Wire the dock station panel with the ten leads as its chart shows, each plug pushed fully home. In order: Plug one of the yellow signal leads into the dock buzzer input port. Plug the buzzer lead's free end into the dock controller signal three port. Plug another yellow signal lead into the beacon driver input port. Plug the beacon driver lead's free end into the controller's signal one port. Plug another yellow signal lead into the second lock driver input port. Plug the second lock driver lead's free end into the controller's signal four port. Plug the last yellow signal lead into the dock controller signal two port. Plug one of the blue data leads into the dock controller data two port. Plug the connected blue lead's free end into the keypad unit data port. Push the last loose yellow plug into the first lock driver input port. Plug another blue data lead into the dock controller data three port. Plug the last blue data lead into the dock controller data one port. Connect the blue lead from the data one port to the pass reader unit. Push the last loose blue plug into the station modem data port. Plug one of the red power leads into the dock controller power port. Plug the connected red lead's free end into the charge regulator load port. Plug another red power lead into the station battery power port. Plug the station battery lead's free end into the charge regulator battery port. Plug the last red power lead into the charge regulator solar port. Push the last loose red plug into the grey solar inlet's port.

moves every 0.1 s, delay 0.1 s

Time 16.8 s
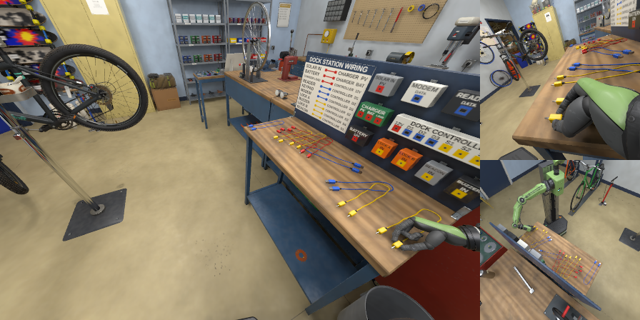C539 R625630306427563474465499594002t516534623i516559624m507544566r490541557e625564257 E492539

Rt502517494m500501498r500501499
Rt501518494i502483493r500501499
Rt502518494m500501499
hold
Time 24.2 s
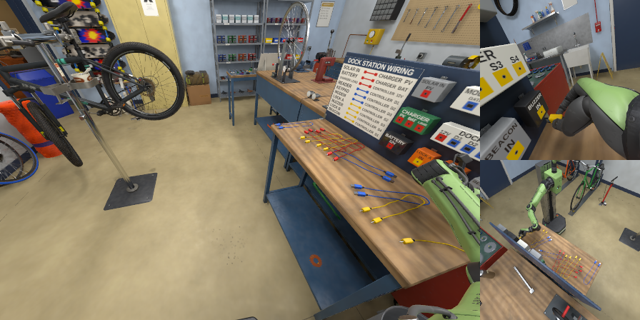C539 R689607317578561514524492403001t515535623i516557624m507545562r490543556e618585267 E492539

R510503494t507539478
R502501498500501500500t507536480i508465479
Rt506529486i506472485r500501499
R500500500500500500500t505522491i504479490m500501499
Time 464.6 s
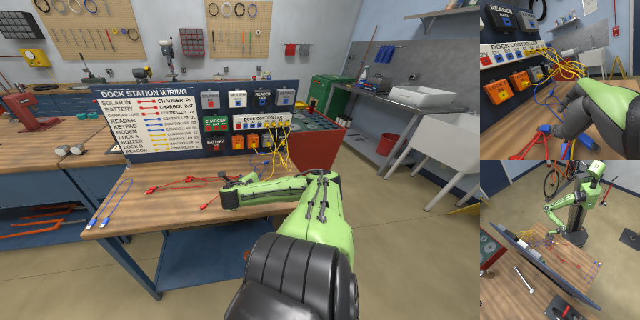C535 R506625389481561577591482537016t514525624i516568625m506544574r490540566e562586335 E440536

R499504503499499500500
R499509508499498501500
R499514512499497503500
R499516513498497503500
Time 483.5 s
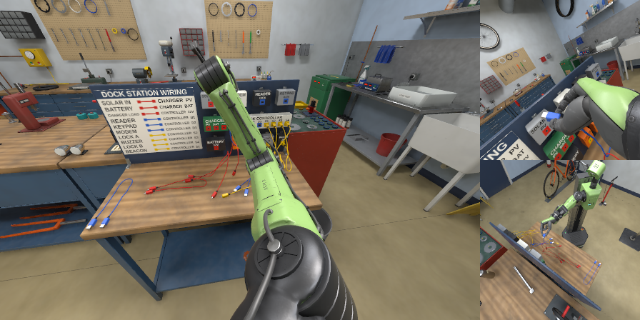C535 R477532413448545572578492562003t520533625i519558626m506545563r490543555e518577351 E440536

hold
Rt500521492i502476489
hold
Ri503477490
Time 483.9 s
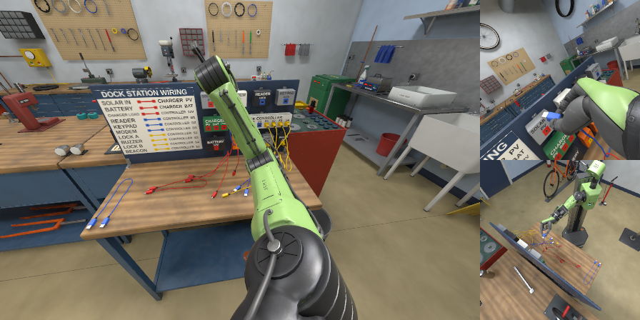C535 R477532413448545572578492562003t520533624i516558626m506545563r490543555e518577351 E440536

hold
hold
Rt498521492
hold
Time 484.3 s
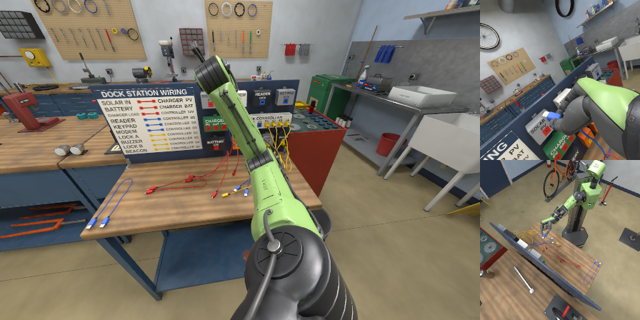C535 R477532413448545572578492562003t520534624i516558626m506545563r490543555e518577351 E440536

hold
hold
hold
hold
hold
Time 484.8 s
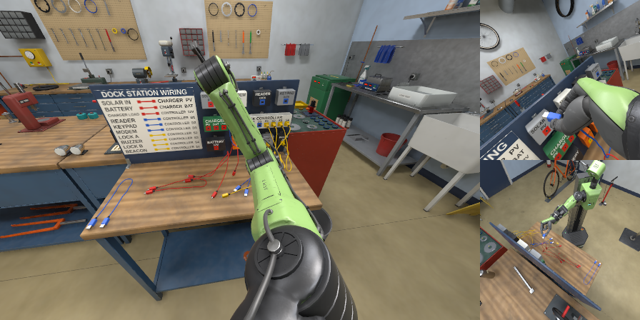C535 R477532413448545572578492562003t519533624i516558626m506545563r490543555e518577351 E440536

hold
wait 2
Rt498521492
hold
hold
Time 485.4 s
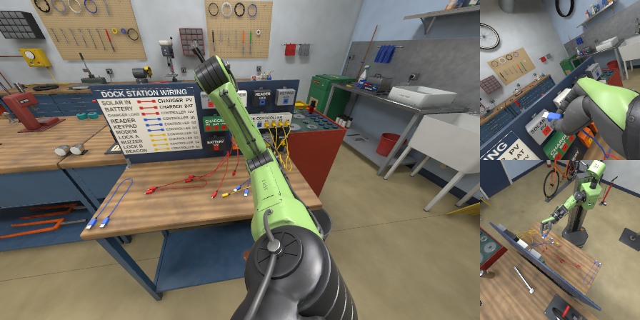C535 R477532413448545572578492562003t518533624i516558626m506545563r490543555e518577351 E440536

hold
hold
hold
hold
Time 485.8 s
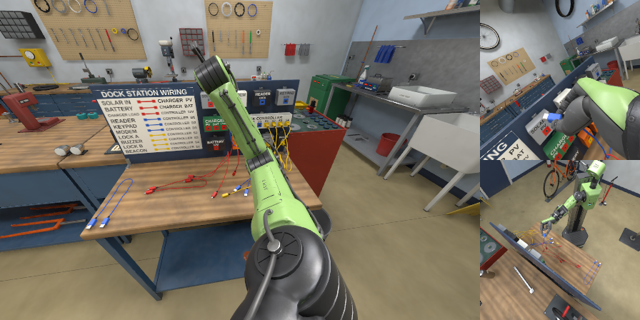C535 R477532413448545572578492562003t516533624i516558626m506545563r490543555e518577351 E440536

hold
hold
hold
hold
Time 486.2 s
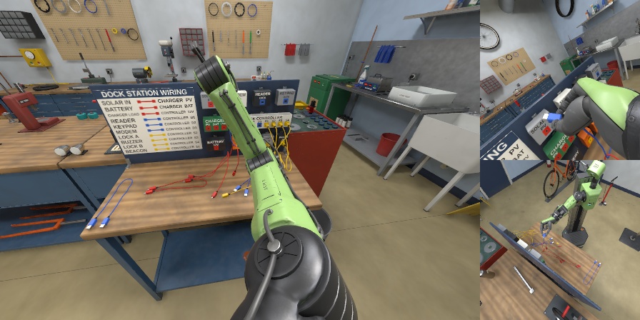C535 R477532413448545572578492562003t516533624i516558626m506545563r490543555e518577351 E440536

hold
hold
hold
hold
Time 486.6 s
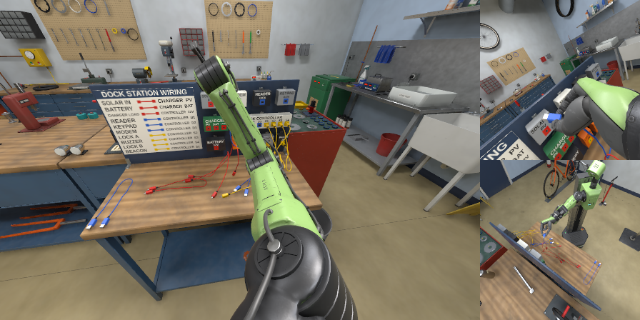C535 R477532413448545572578492562003t516533624i516558626m506545563r490543555e518577351 E440536

hold
hold
hold
hold
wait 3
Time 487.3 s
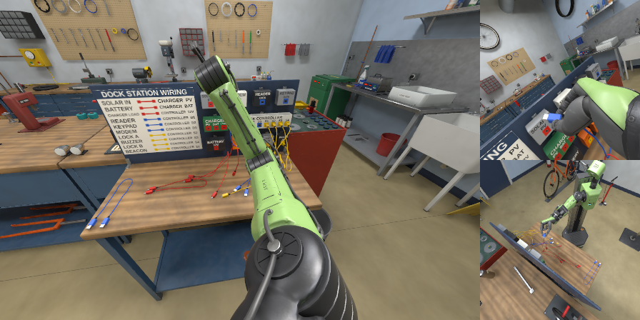C535 R477532413448545572578492562003t516533624i516558626m506545563r490543555e518577351 E440536

hold
hold
hold
hold
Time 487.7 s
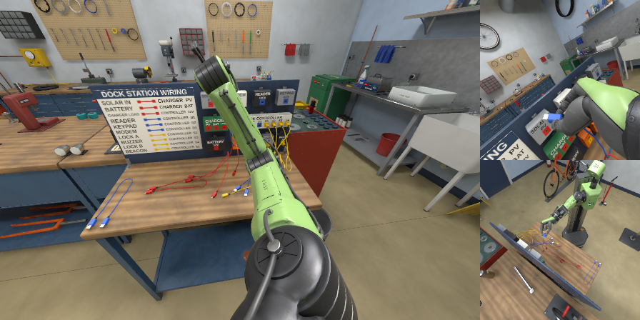C535 R477532413448545572578492562003t516533624i516558626m506545563r490543555e518577351 E440536

hold
hold
R500492504502500502500
R501483509504499504500
R502474512505498506500
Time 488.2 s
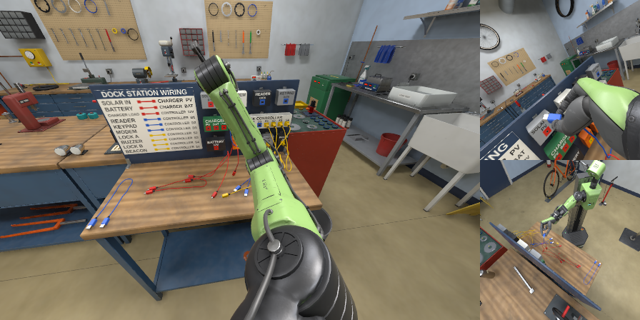C535 R477531414447544573578492562003t516533624i516558626m506545563r490543555e518577351 E440536

R502467514506497507500
R501463514507496508500t502523491i505474488
R500462513506496508500t503528489i506470486
R499462511505495507500t504532486i507467482
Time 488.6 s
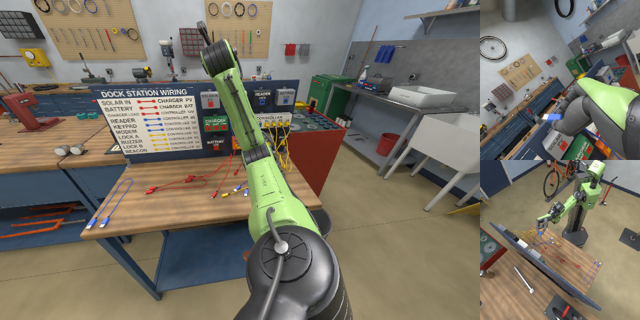C535 R477517420440532573576495564003t516533624i516558626m506545563r490543555e514571352 E440536

R497461509505494507500t504536483i508463479
R496461507506494507500t505540479i509460475
R494461504505494506500t506543476i510458471
R493461501505493504500i510457471
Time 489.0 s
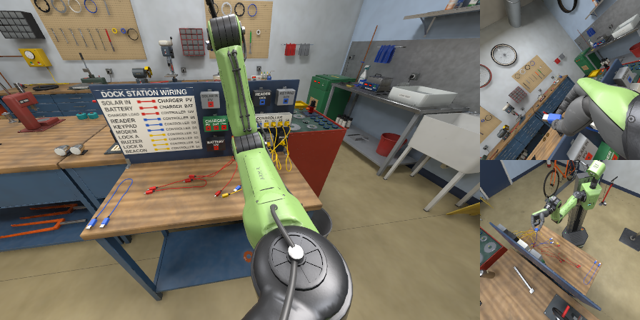C535 R476500424431520570571498571003t516534624i516558626m506545563r490543555e506561352 E440536

R491460499505493504500
R490461496505493503500
R491463493505493502500
R493470493504495502500
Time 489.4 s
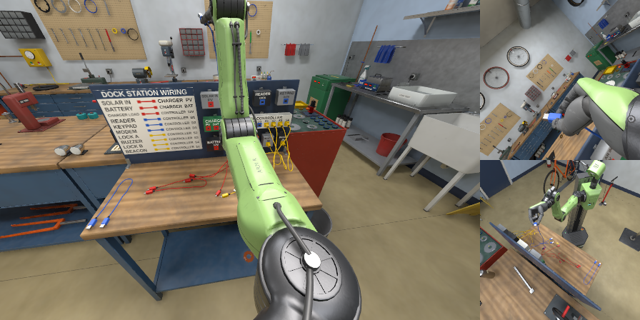C535 R472482424423511562562496578002t516535624i516559626m506545563r490543555e498549350 E440536

R495480495503497501500t505540477i510456470
R497490498502498501500
hold
hold
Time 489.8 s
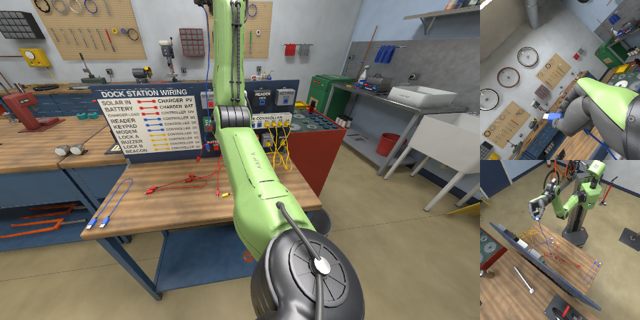C535 R470473422419507558558494581002t516535624i516559626m506545563r490543555e495542348 E440536

hold
hold
Rt505539479
hold
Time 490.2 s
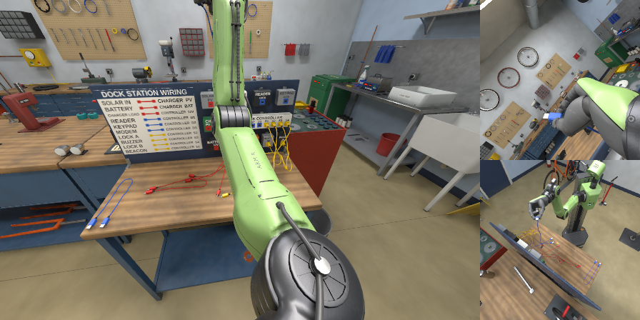C535 R470473422419507558558494581001t516536623i516560626m506545563r490543555e494542348 E440536

hold
hold
hold
hold
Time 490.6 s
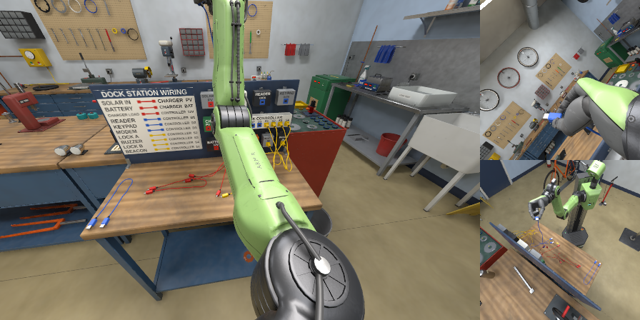C535 R470473422419507558558494581001t516536624i516560626m506545563r490543555e495542348 E440536

hold
hold
hold
hold
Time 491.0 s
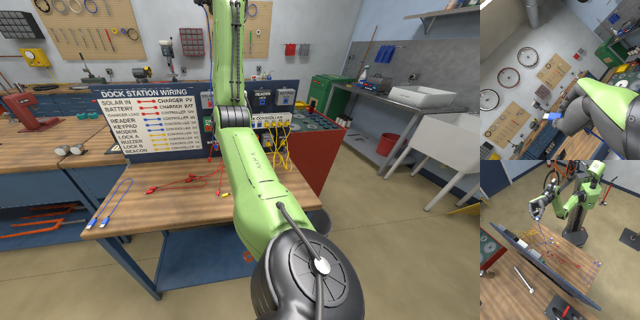C535 R470473422419507558558494581001t516536624i516560626m506545563r490543555e495542348 E440536

hold
hold
hold
hold
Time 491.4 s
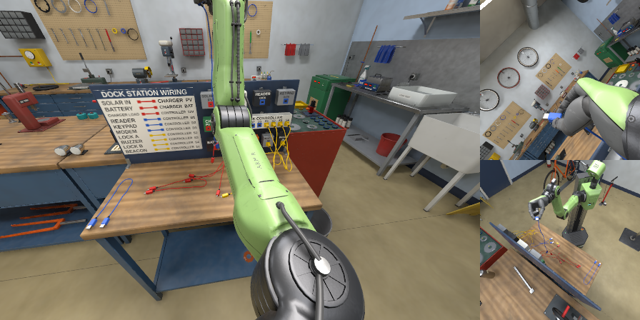C535 R470473422419507558558494581001t516536624i516560626m506545563r490543555e495542348 E440536

hold
hold
hold
hold
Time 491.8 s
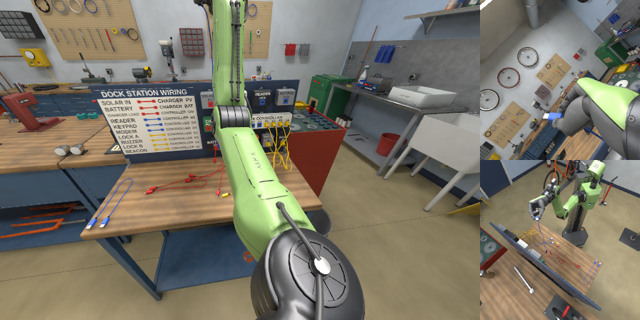C535 R470473422419507558558494581001t516536624i516560626m506545563r490543555e495542348 E440536

hold
hold
hold
hold
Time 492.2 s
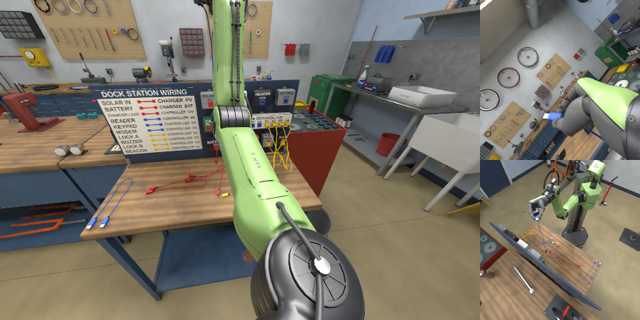C535 R470473422419507558558494581001t516536624i516560626m506545563r490543555e495542348 E440536

hold
hold
hold
hold
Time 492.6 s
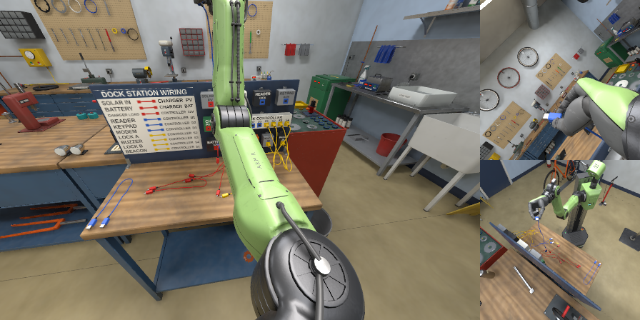C535 R470473422419507558558494581001t516536624i516560626m506545563r490543555e495542348 E440536

hold
hold
hold
hold
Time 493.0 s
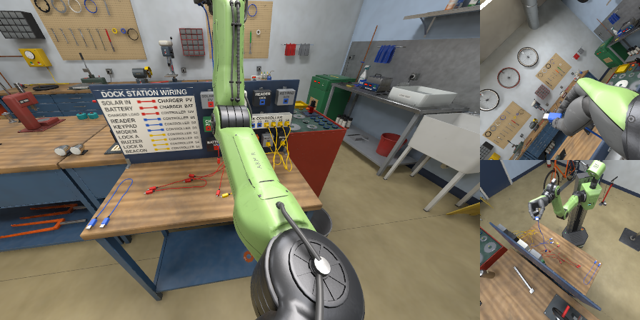C535 R470473422419507558558494581001t516536624i516560626m506545563r490543555e495542348 E440536

hold
hold
hold
hold
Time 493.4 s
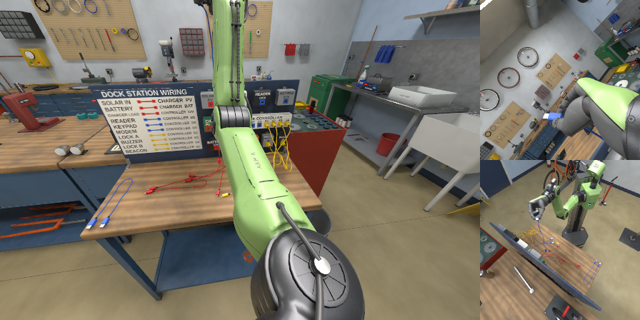C535 R470473422419507558558494581001t516536624i516560626m506545563r490543555e495542348 E440536

Rt506538479i511454470
hold
hold
hold
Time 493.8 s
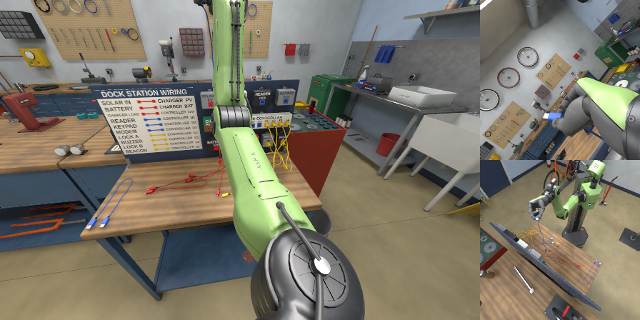C535 R470473422419507558558494581001t516536624i516560626m506545563r490543555e495542348 E440536

hold
hold
hold
hold
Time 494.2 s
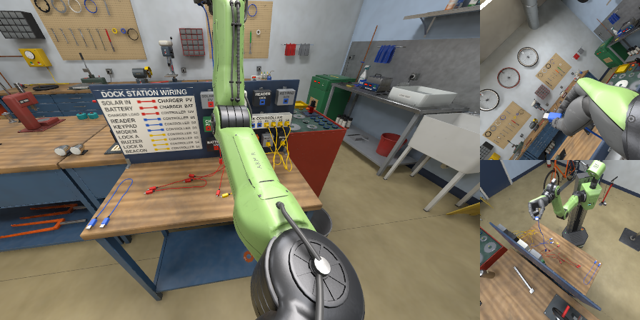C535 R470473422419507558558494581001t516536624i516560626m506545563r490543555e495542348 E440536

hold
hold
hold
hold
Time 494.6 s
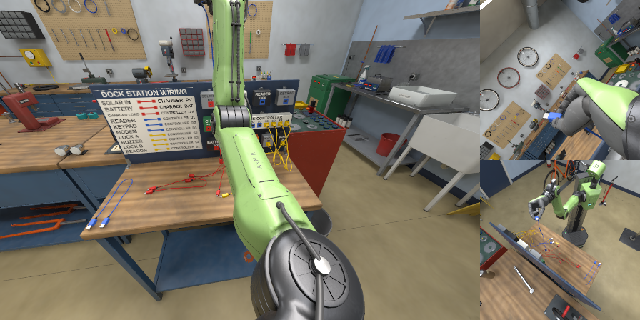C535 R470473422419507558558494581001t516536624i516560626m506545563r490543555e495542348 E440536

hold
R493500500499499499500t504534483i509458475
R485501501499497498500t504531485i509461477
R476502501498495497500t504529487i508463480
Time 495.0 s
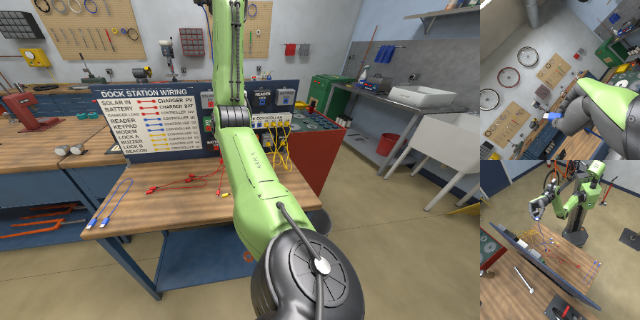C535 R469473422418508557557494582002t516536624i516560626m506545563r490543555e494541348 E440536

R471503501497494495500t503528488i507464481
R468503499497493495500t502525490i506468484
R469503497498493495500t501519494i505476490m500501499
R469504496498494495500t500513496i503483493r500501499
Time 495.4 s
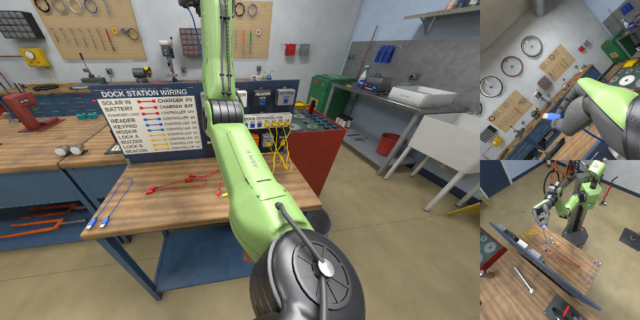C535 R456474422414515549549494587003t517533624i516558625m506545563r490543555e489537345 E440536

R469505496498493495500i503484494r500501500
R469506495498493494500
R470507494498494494500m500500501
R472512494498494493500
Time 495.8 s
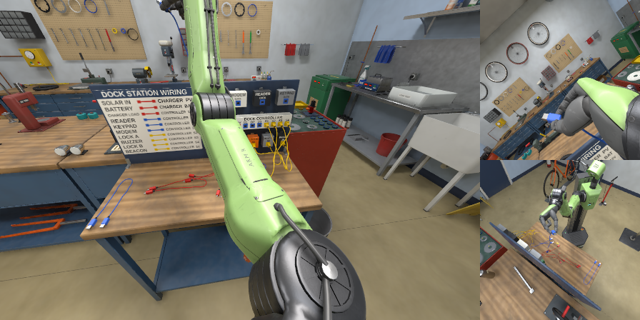C535 R443477420411523540540493592005t517532625i516557625m506545562r490544555e484533342 E440536

R476517496498495492500
R484523500497497492500
R492528503496499491500
R499530505496499491500
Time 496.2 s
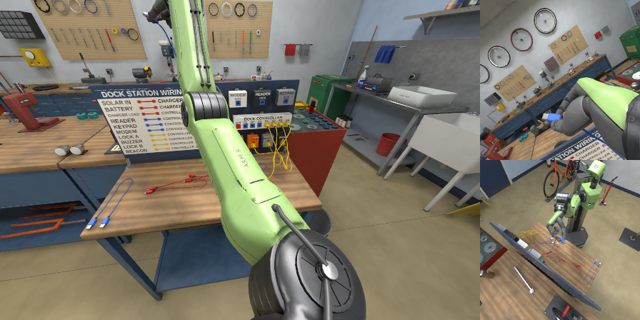C535 R433485418412535533532492594005t517532625i516557625m506545563r490544555e480533341 E440536

R504529505497500490500
R508528505497500490500
R511527505497500490500
R513527504497501490500
